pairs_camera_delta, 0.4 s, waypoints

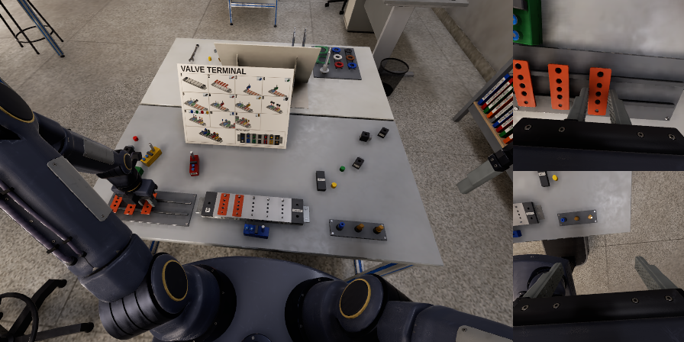R 421 30 386, 0 55 84, 100 8 -5, 110. L -367 105 766, 0 55 83, 100 8 -5, 29. Base. Head 6 57. Camera 736, 0 -55 -84

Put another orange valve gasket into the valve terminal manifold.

R: position x=+1 y=+0 z=+0 rotation rx=+0.1 ry=+0.0 rz=+0.0 | L: position x=+142 y=-12 z=-30 grip=-29
